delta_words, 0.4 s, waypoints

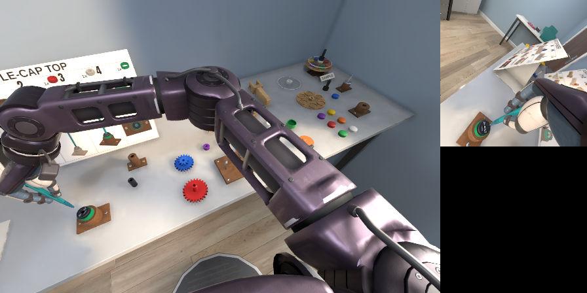R -352 354 147, 1 100 0, -90 1 -43, 2, tips 12 31 104, 20 44 106, 6 47 106, -8 35 51, -18 34 46. Base. Head -16 52. Camera 518, 0 79 62, 100 0 0

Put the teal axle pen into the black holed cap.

R down 27 tipleft 1 close 2t499504499i500499499m500496498l500500500
